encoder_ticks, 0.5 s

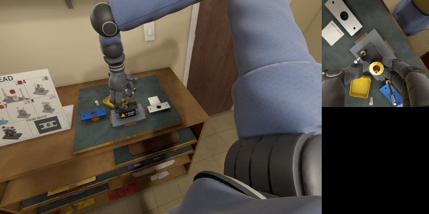R joints 122 40 -119 123 -71 16 47, 640 -200 121, 0 0 -100, -54 84 0, 32, tips 0 -28 176, 15 26 178, -15 26 178. Torso joints 628. Base. Camera 123 -53 587, 58 -41 -70, -57 -82 0
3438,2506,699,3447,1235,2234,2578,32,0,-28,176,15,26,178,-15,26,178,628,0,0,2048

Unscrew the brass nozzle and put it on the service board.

3449,2495,681,3442,1246,2242,2337,11,0,-15,173,15,16,175,-15,15,176,629,0,0,2048
